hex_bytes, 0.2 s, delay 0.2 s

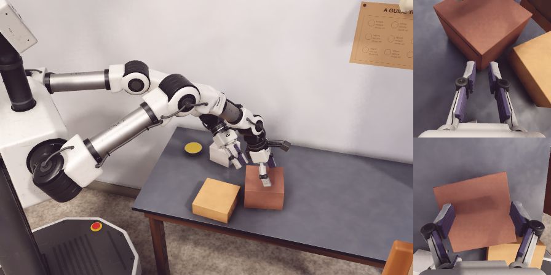R 193 1052 1105, 34 93 -9, -28 1 -96, 84. L 100 1089 1213, 51 60 -61, -77 0 -64, 20. Camera 1170, -2 62 78, 100 2 0

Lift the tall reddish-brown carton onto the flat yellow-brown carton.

8A284C83D7876AAA380257FF80181F800800800D99
